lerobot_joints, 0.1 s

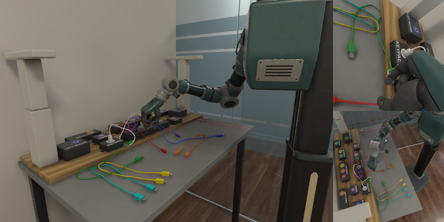R joints 18 40 -26 114 46 -70 -8, 493 -139 108, 5 -7 -100, 74 68 -1, 12, tips 15 28 124, 15 66 126, 6 43 74, -10 40 66, -21 39 60. Torso joints 754. Base. Camera 142 697 402, 30 -92 -23, -95 -31 -1
{"j1.pos": 17.6, "j2.pos": 40.4, "j3.pos": -26.5, "j4.pos": 113.7, "j5.pos": 45.5, "j6.pos": -69.9, "j7.pos": -7.7, "grip.pos": 12, "thumb_x.pos": 15.1, "thumb_y.pos": 27.8, "thumb_z.pos": 124.3, "index_x.pos": 15.0, "index_y.pos": 66.2, "index_z.pos": 125.7, "middle_x.pos": 5.9, "middle_y.pos": 43.1, "middle_z.pos": 73.6, "ring_x.pos": -9.8, "ring_y.pos": 40.2, "ring_z.pos": 65.8, "little_x.pos": -21.1, "little_y.pos": 38.8, "little_z.pos": 60.0, "t1.pos": 753.9, "forward.pos": 0.0, "left.pos": 0.0, "turn_left.pos": 0.0}

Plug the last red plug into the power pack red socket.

{"j1.pos": 16.9, "j2.pos": 42.7, "j3.pos": -24.9, "j4.pos": 110.9, "j5.pos": 59.4, "j6.pos": -69.7, "j7.pos": -14.9, "grip.pos": 13, "thumb_x.pos": 14.7, "thumb_y.pos": 27.6, "thumb_z.pos": 124.4, "index_x.pos": 14.9, "index_y.pos": 65.9, "index_z.pos": 125.7, "middle_x.pos": 5.8, "middle_y.pos": 43.2, "middle_z.pos": 73.6, "ring_x.pos": -9.9, "ring_y.pos": 40.2, "ring_z.pos": 65.4, "little_x.pos": -20.8, "little_y.pos": 38.7, "little_z.pos": 60.0, "t1.pos": 753.8, "forward.pos": 0.0, "left.pos": -0.1, "turn_left.pos": 0.0}
